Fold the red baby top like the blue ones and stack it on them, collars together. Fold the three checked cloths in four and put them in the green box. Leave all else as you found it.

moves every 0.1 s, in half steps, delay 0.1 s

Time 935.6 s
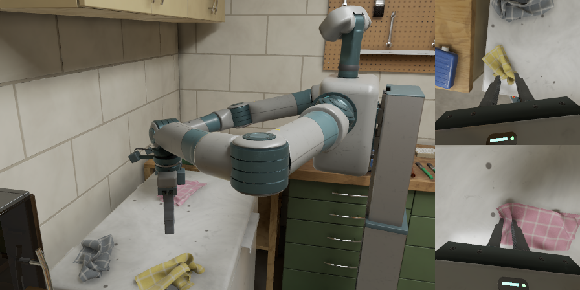C518 R454667585501600501540499592023e526587628 L469630468500600500490500599039e521556401

R506504511
R506506509500500498496
R506506509
R507504507502500500495 L502498502
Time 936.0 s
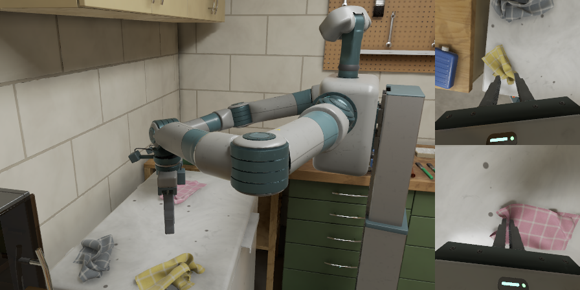C518 R454667587501600501540499592008e527587629 L469630468500600500490500599039e521556401

R507504509
R507504509
hold
hold
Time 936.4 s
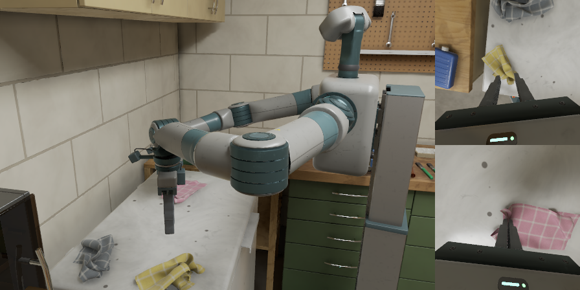C518 R455667587501600502540498592003e527587630 L469630468500600500490500599039e521556401

hold
hold
R503502504498500500500
R503500506496500501500
R505494505494500501500
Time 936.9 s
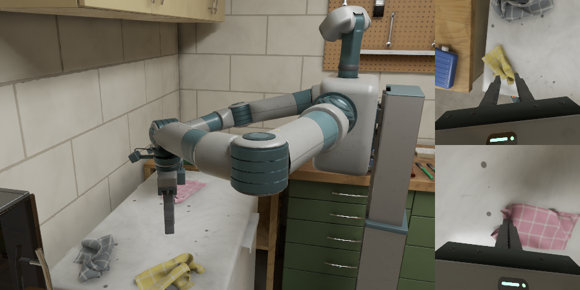C518 R455667588501600501540499592003e527587630 L469630468500600500490500599039e521556401

R505486505492502503500
R505478505490500504500
R505472505491500506500
R507468507487500506500
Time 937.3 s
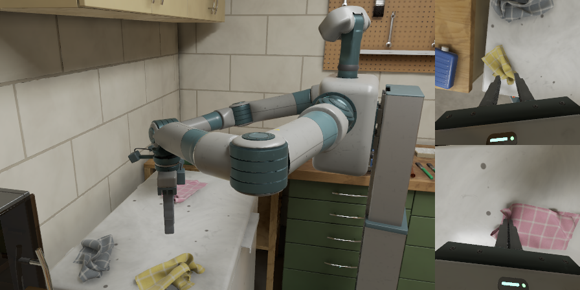C518 R455665588499600497540503591003e528587634 L469630468500600500490500599039e521556401

R507466509485500506500
R511462517481500507500
R514460522479500507500
R515458528479500509500
